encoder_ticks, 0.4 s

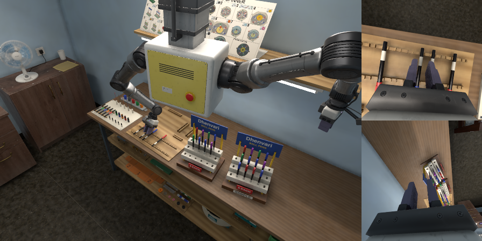R joints 38 137 -77 128 107 -48 -82, 130 -591 533, 0 0 -100, -94 33 0, 24. L joints 15 52 -77 84 61 -72 26, 158 390 67, -56 12 -82, 21 98 0, 21. Torso joints 655. Base. Camera -807 -414 1171, 68 37 -63, 48 -88 -1
2475,3604,1167,3500,3264,1501,1113,24,2216,2637,1173,3000,2737,1227,2340,21,655,0,0,2048

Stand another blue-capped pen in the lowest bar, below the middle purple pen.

2475,3604,1167,3499,3265,1501,1112,24,2213,2627,1172,2984,2734,1234,2335,21,655,0,0,2048
